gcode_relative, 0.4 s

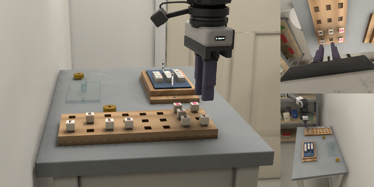R 601 -57 938, 0 -1 -100, -26 -97 1, 24. Base. Camera 1052 552 1168, -44 -84 -30, -88 47 0

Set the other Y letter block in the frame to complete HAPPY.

G91 G1 X4.8 Y13.6 Z-14.1 A0.0 B0.0 C-4.2 S24.0
